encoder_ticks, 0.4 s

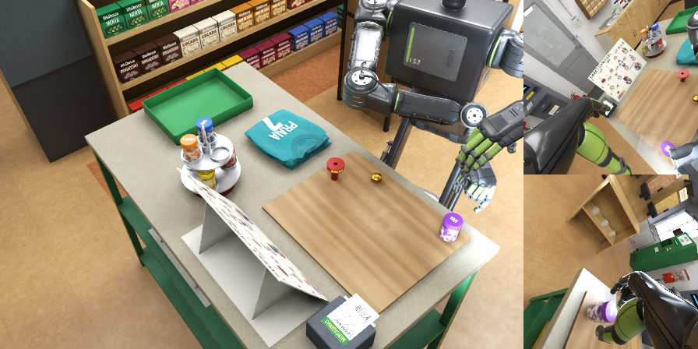R joints 79 -18 -95 89 -141 75 -136, 357 256 938, 30 -15 -94, 46 89 1, 41, tips 15 8 124, 15 86 125, 6 44 74, -10 40 66, -21 39 59. L joints 94 61 -56 99 98 -90 2, 466 272 1202, -1 0 -100, -77 64 0, 96, tips 15 12 123, 21 -106 124, 4 -106 125, -13 -107 122, -28 -104 102. Torso joints 439. Base. Camera 1328 368 1955, -53 -44 -73, -60 80 -6
2947,1844,969,3063,449,2900,505,41,15,8,124,15,86,125,6,44,74,-10,40,66,-21,39,59,3123,2740,1409,3175,3167,1023,2068,96,15,12,123,21,-106,124,4,-106,125,-13,-107,122,-28,-104,102,439,0,0,2048

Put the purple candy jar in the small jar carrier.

2953,1864,969,3018,465,2849,462,41,15,8,124,15,86,125,6,44,74,-10,40,66,-21,39,59,3123,2740,1409,3175,3166,1023,2068,96,15,12,123,21,-106,124,4,-106,125,-13,-107,122,-28,-104,102,439,0,0,2048
